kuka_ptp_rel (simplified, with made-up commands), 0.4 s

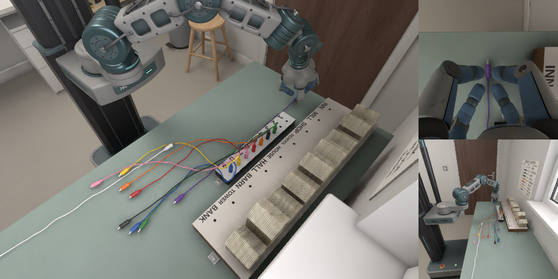R joints 4 -43 61 62 -19 41 104, 604 415 791, 3 34 -94, 65 -72 -24, 23, tips 0 -21 158, 21 0 158, 0 21 157, -21 0 157. Torso joints 552. Camera 841 -270 1404, -43 41 -80, 74 68 -5

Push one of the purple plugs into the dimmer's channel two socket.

PTP_REL {A1 -2.75, A2 2.34, A3 3.68, A4 -2.90, A5 0.35, A6 -0.84, A7 -0.04}
GRIP(22.8)
